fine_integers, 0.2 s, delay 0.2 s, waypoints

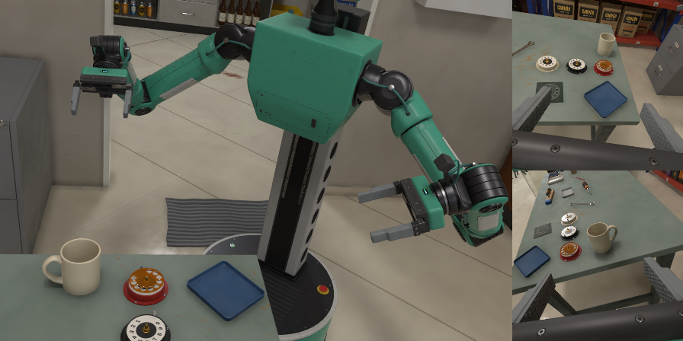R 565 -334 266, 73 52 -44, 56 -83 -5, 110. L 589 358 306, 43 -78 -45, -87 -49 2, 110. Camera 1402 446 822, -79 -33 -51, -47 87 17
56474,-33373,26606,-23118,-6635,-14107,11000,58935,35808,30591,19848,-11461,12064,11000

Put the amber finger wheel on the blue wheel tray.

60652,-25538,23412,-23871,-6485,-13487,11000,58978,35847,30540,19840,-11459,12072,11000
